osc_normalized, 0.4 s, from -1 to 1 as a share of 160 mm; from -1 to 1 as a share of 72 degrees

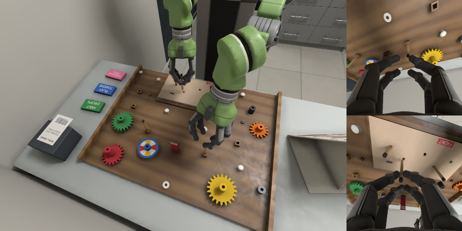R 404 -51 125, 25 6 -97, -26 97 0, 4, tips 18 -16 147, 18 4 148, -18 6 147, -18 -6 147. L 616 91 137, 30 -13 -95, 39 92 -1, 18, tips 18 17 147, 18 -17 147, -18 -16 147, -18 16 147. Base. Camera 838 122 596, -48 -26 -84, -35 93 -9

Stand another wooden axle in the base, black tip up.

[0.000, 0.000, 0.000, 0.000, 0.000, 0.000, 1.00, 0.000, 0.000, 0.000, 0.000, 0.000, 0.000, 0.000, 0.000, 0.000, 0.000, 0.000, 0.000, 0.090, 0.016, -0.046, 0.000, 0.000, 0.000, 0.72, 0.000, 0.000, 0.000, 0.000, 0.000, 0.000, 0.000, 0.000, 0.000, 0.000, 0.000, 0.000, 0.000, 0.000, 0.000]
